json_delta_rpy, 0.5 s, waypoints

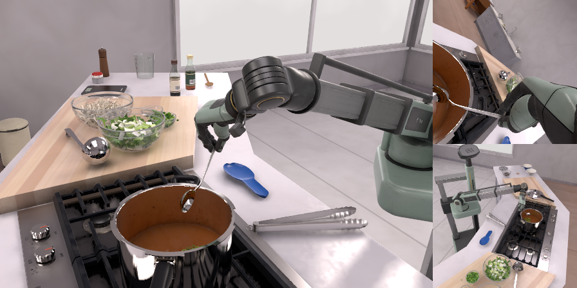R 540 510 282, 2 -40 -92, 95 -28 15, 0, tips 14 42 124, 23 53 125, 6 54 125, -10 44 56. Camera 320 1250 637, 26 -87 -41, -96 -29 1

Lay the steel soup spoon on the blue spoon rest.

{"arm": {"position": {"x": -45.7, "y": -130.0, "z": -43.5}, "rotation": {"roll": 28.4, "pitch": 1.6, "yaw": -21.1}, "thumb": {"thumb_x": 3.0, "thumb_y": 18.0, "thumb_z": -8.0}, "index": {"index_x": -2.1, "index_y": -8.9, "index_z": -3.9}, "middle": {"middle_x": -0.5, "middle_y": -8.3, "middle_z": -4.4}}}
